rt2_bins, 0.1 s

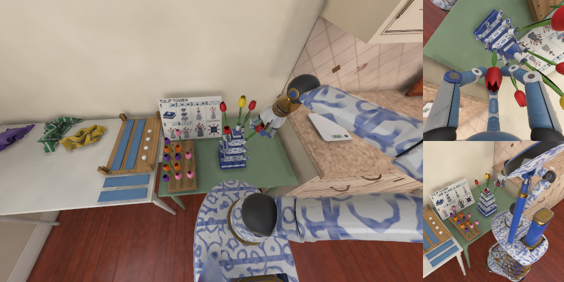R 386 -91 398, 28 11 -95, 89 33 30, 28, tips 0 -22 146, 19 11 146, -19 11 146. Base. Camera 10 145 866, 57 -4 -82, -7 -100 0

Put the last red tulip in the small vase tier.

0 128 128 128 128 128 128 230 128 127 128 130 129 128 126 129 129 128 128 128
